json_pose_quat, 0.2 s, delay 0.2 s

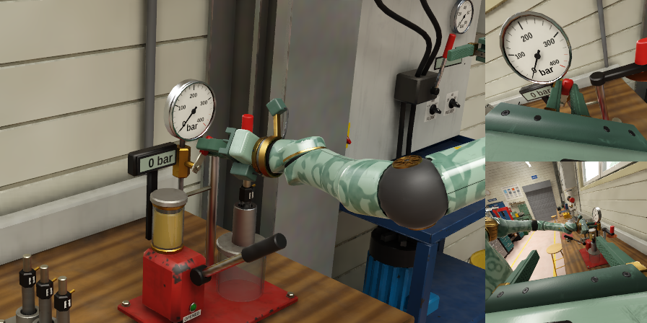R 393 -54 1312, 11 99 -7, 99 -11 2, 110. L 647 412 1164, 99 8 -15, -2 -83 -56, 17. Camera -305 1375 1634, 63 -70 -34, -73 -68 6
{"right": {"position": [0.393, -0.054, 1.312], "rotation": [0.451, -0.541, -0.492, -0.511], "gripper": 0.110}, "left": {"position": [0.647, 0.412, 1.164], "rotation": [0.219, -0.731, 0.195, -0.616], "gripper": 0.017}}

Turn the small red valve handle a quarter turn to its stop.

{"right": {"position": [0.393, -0.053, 1.312]}, "left": {"position": [0.648, 0.425, 1.169], "rotation": [0.090, -0.757, 0.093, -0.640], "gripper": 0.000}}
